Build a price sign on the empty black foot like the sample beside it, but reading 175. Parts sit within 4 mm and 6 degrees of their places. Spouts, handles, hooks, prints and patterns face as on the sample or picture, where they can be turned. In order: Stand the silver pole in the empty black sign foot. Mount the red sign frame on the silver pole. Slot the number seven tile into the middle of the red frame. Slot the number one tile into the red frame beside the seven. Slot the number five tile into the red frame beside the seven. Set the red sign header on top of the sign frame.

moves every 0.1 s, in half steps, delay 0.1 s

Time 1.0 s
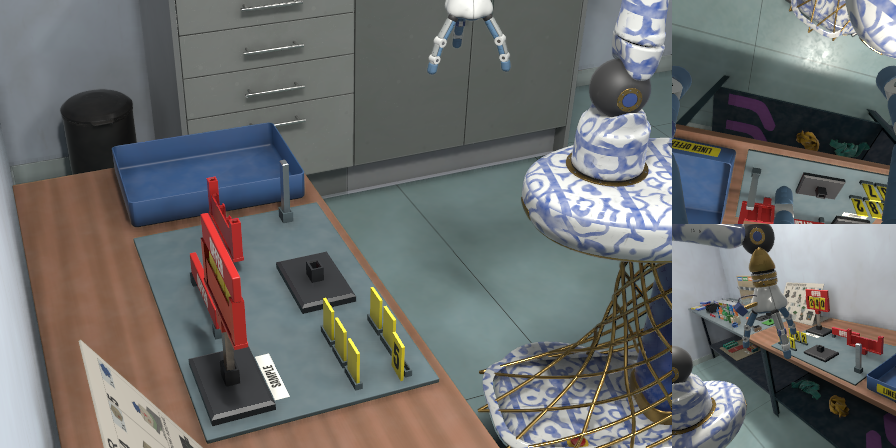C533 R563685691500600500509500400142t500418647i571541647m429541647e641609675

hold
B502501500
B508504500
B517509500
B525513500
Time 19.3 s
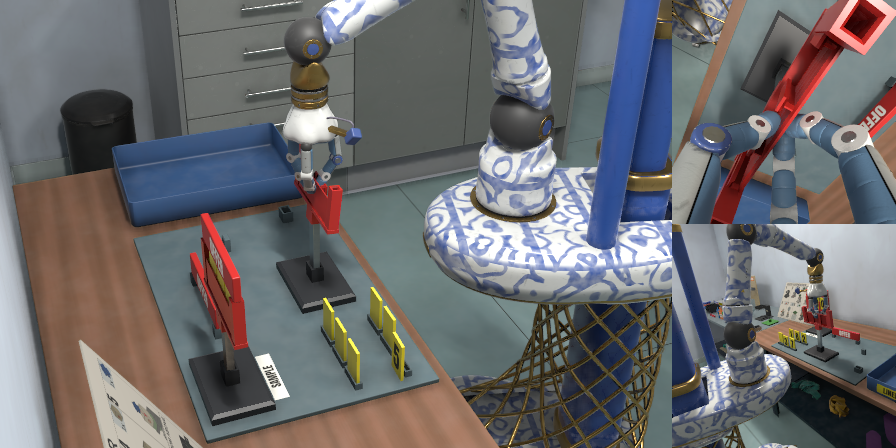C533 R490704602501600498407500464001t500489647i506504646m494504646e562612623

R502524501t499512494i496491496m505492496
R502524501
R500524500
R500522500
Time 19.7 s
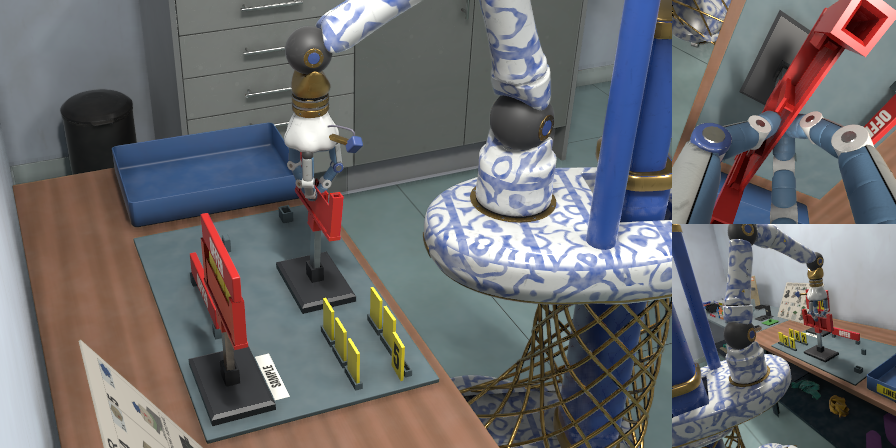C533 R490708602501600498407500463001t500489647i506504646m494504646e561612623

hold
R502512501
hold
hold
R498508499
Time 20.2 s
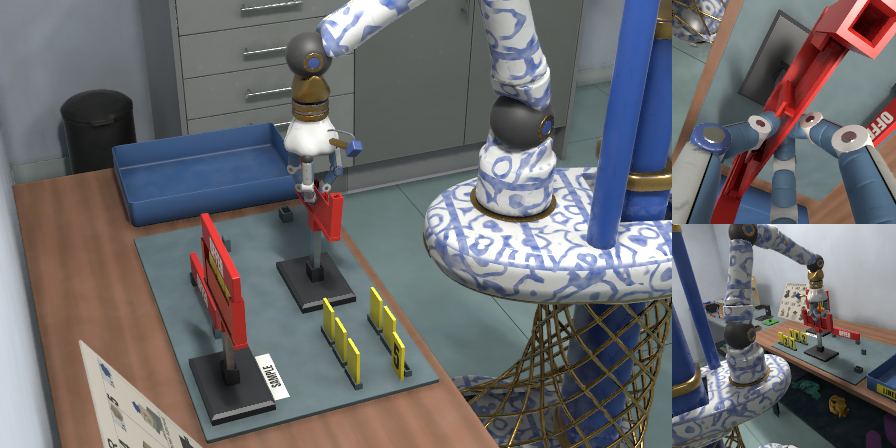C533 R490710602500600498407500463001t500489647i506504645m494504646e561613622

R494508498
R490508497
R491508495t499509496i497495498m504494497
R494504498t500503499i499498499m501498499
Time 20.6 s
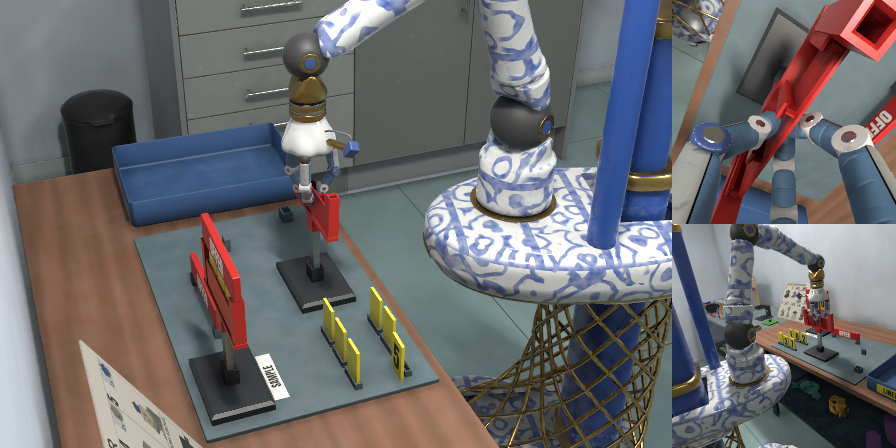C533 R489710602501600498407500464001t500489647i506504645m494504646e560613621

R498500499t500499500i501500500m499500500
Rt500499500i501500500m499500500
Rt500499500i502501500m498501500
Rt500498500i502501500m498501500
Rt500495499i506503500m494503500
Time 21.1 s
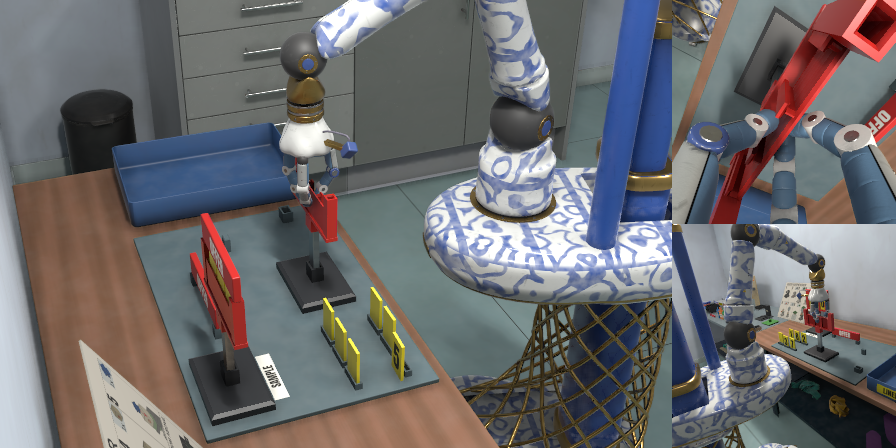C533 R488710602501600498407500464006t500486648i508505646m492505646e559614621

Rt500490499i511506501m489506500
Rt500493499i509505501
hold
R500496500t500502499i501500500m499500500
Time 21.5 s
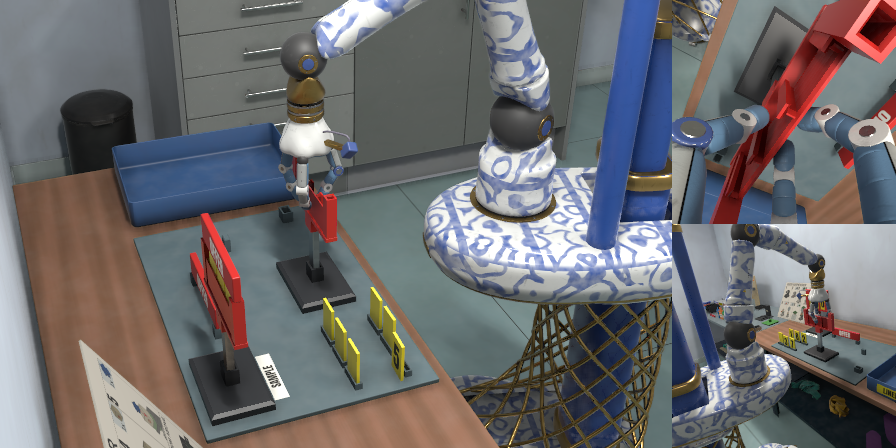C533 R488710602501600498407500463024t500478647i516510646m484510646e559613621

R500488500t500503500i499499500m501499500
R502476501
R510460501
R523452499
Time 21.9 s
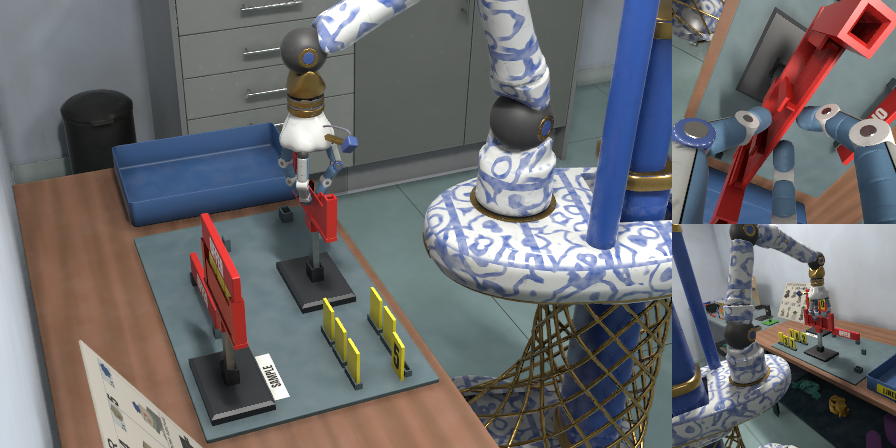C533 R488707602501600498407500463023t500480647i517510647m483510646e560613622

R557462496
R586484490
R590516472502500501500
R575544451
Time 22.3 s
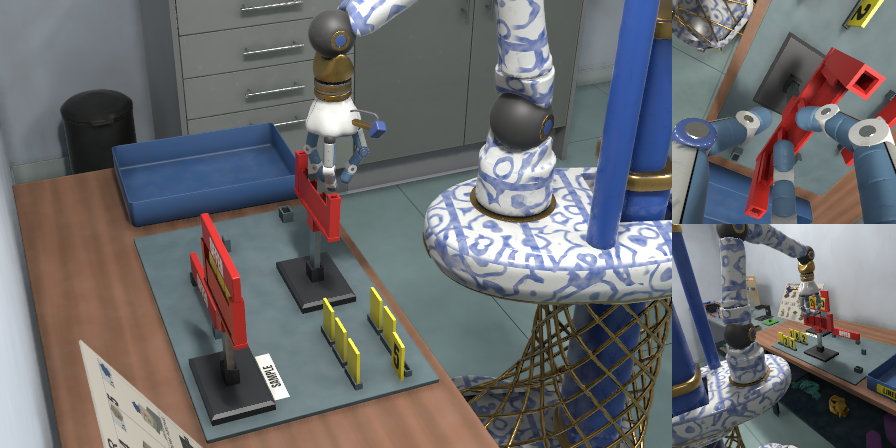C533 R499700601500600498407499464023t500481647i517510647m483510646e570610630

R556564431502502499500
R544572421
R537576417
R532576420500500500500e479516431
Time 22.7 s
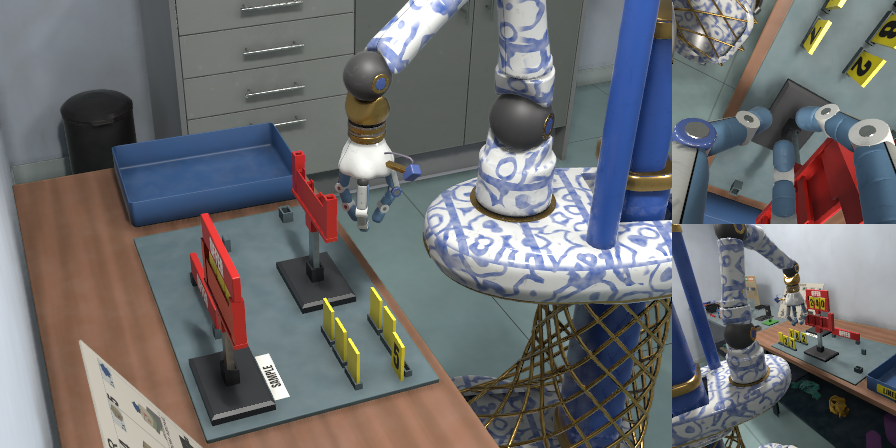C533 R513714586500600500407500464023t500481647i517510647m483510646e571610627

R521570431e480520427
R506564443
R494550465
R491534483
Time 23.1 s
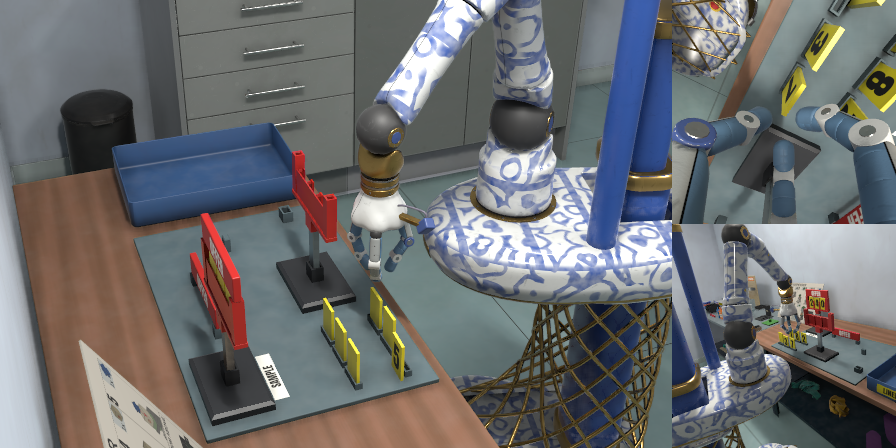C533 R517728573500600501407500464023t500481647i517510647m483510646e567614613

R493516494
hold
R500500500
hold
R500502500
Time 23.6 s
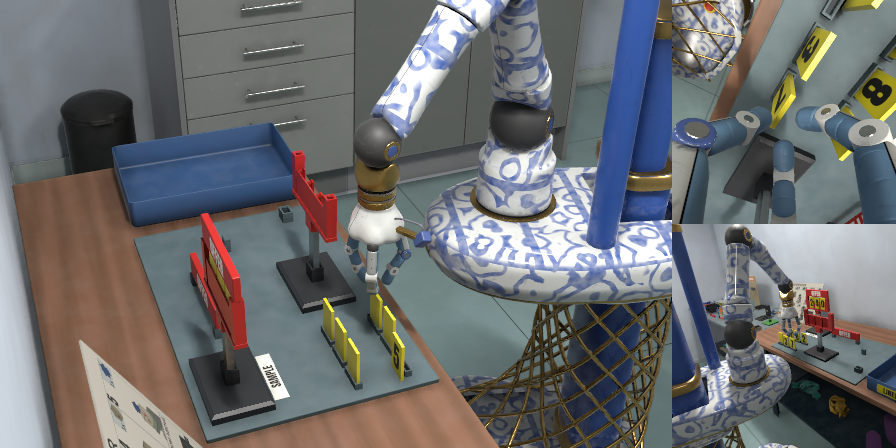C533 R515732571500600500407500464023t500481647i517510647m483510646e564616609

R500518500
R498534499t500503500i498499500m502499500
R498538499t500505500i496498500m504498500
R500532500t500505500i496498500
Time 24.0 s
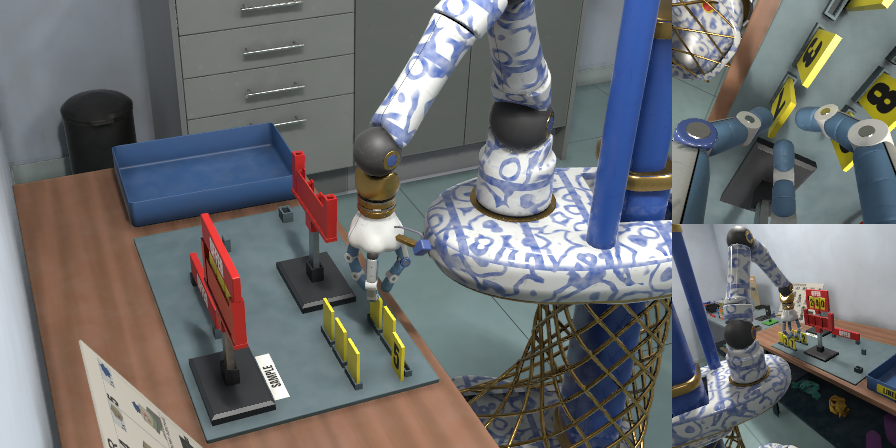C533 R515736571500600500407500464021t500482647i516509647m484509646e563617607

R502520501t500505500i496498500m504498500
R500506500499502502500t500505500i496497500m504498500
Rt500505500i496497500m504498500
R500498500500500500500t500500499i498499500m504497500
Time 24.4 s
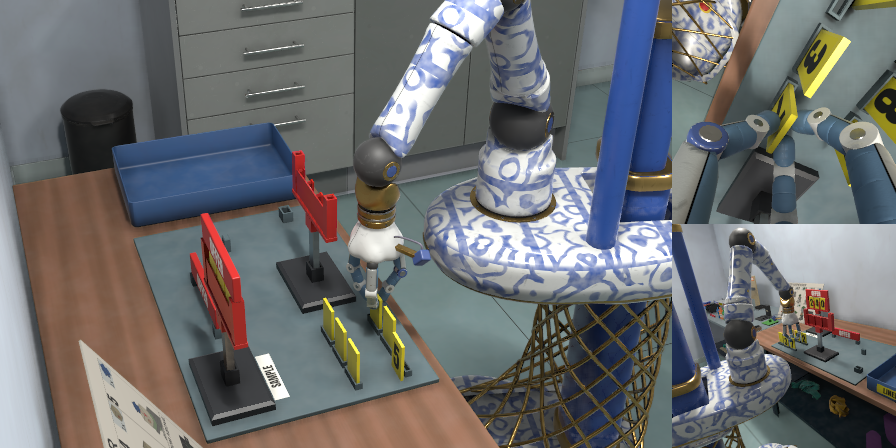C533 R515740571500600500406500465011t500488647i512507647m488507647e561618604

R500500500t500500499i500500499m504497500
Rm505497499
Rt500504499i497498499m502498499
Rt500507497i492495496m505496496
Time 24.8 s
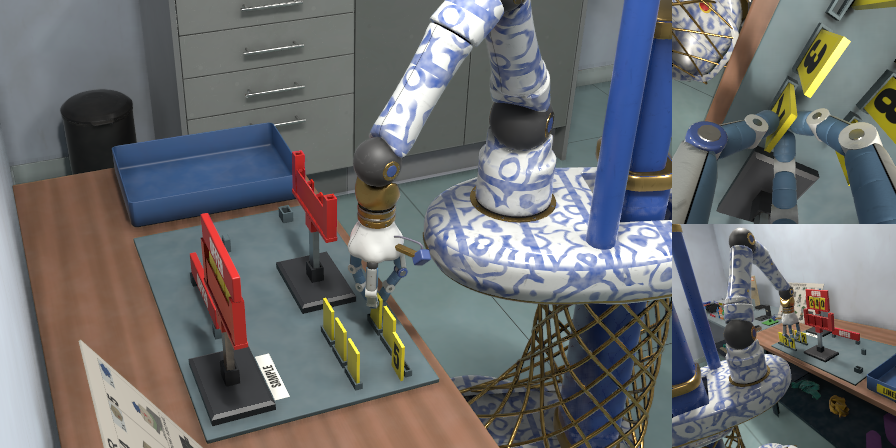C533 R515740571500600500406500465008t500487647i511507646m492506647e561618604

hold
Rt500507497i495495497
R500496500t500506497i497496498m504495497
R500484500
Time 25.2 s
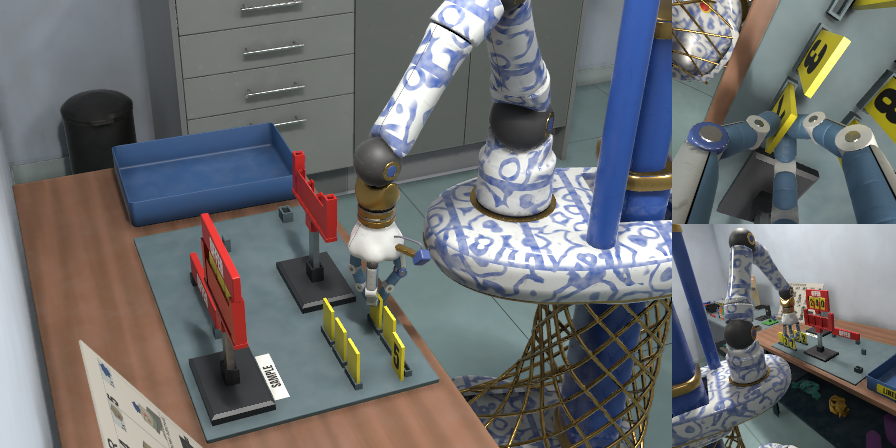C533 R515740571500600500406500465004t500489647i507506645m493505646e561618604

R501464504i495496497m505496497
R500440521
R499418539
R494408555501500498500
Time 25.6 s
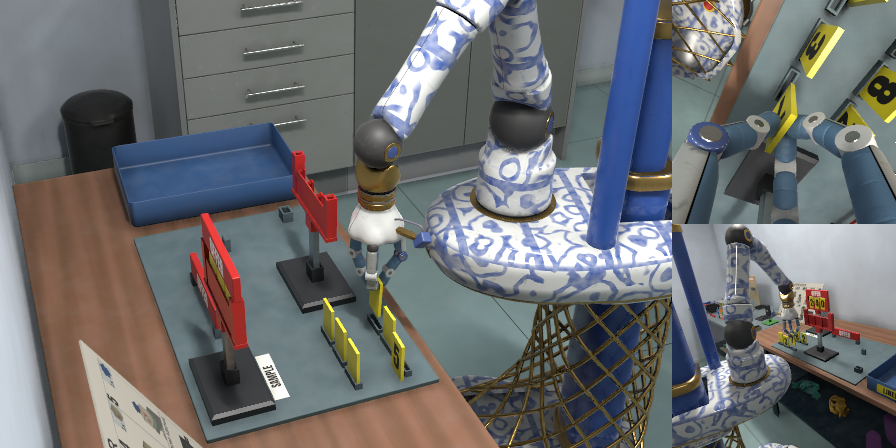C533 R515730574499600500406499465003t500489647i507506645m493506646e564616609

R489406559
R478406560503500497500
R468406557504500495500
R460408557
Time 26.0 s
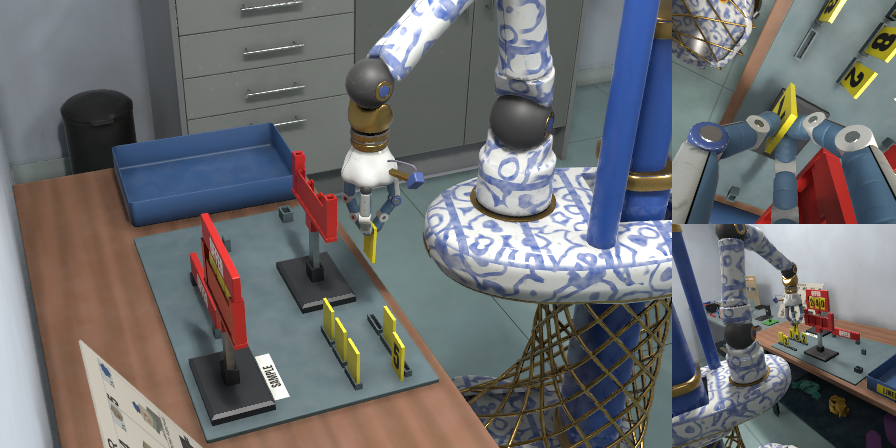C533 R512711586501600500406501465003t500489647i507506645m493506646e571610625

R452410555503500497500
R445416552503500497500
R438424546
R434444539503502497500
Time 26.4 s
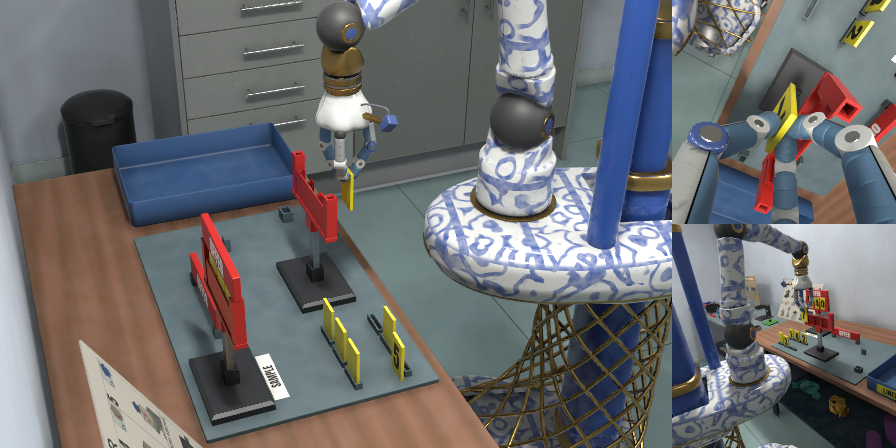C533 R504695595503600501406503465003t500489647i507506645m493506646e572609630

R437466529
R447488516
R464504508
R482506505
